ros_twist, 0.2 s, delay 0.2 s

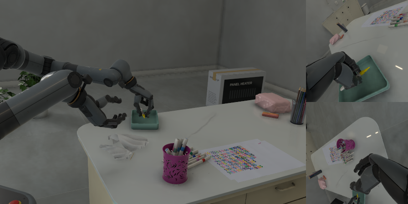R 537 212 203, 36 93 -7, 33 -20 -93, 31, tips 17 23 124, 26 70 125, 6 71 125, -15 70 121. L 480 573 51, 0 -1 -100, -88 -47 1, 5, tips 17 -34 123, 24 -56 124, 6 -56 124, -14 -43 56. Camera 955 -645 557, -32 89 -33, 94 34 3

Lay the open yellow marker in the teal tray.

right_twist: {linear: {x: 0.000, y: 0.000, z: 0.000}, angular: {x: 0.00, y: 0.00, z: 0.00}}
right_gripper: {position: 0.031}
right_thumb: {thumb_x: 0.000, thumb_y: 0.000, thumb_z: 0.000}
right_index: {index_x: 0.000, index_y: 0.000, index_z: 0.000}
right_middle: {middle_x: 0.000, middle_y: 0.000, middle_z: 0.000}
right_ring: {ring_x: 0.000, ring_y: 0.000, ring_z: 0.000}
left_twist: {linear: {x: 0.000, y: 0.000, z: -0.024}, angular: {x: 0.00, y: 0.00, z: 0.00}}
left_gripper: {position: 0.000}
left_thumb: {thumb_x: 0.000, thumb_y: 0.000, thumb_z: 0.000}
left_index: {index_x: 0.000, index_y: 0.000, index_z: 0.000}
left_middle: {middle_x: 0.000, middle_y: 0.000, middle_z: 0.000}
left_ring: {ring_x: 0.000, ring_y: 0.000, ring_z: 0.000}
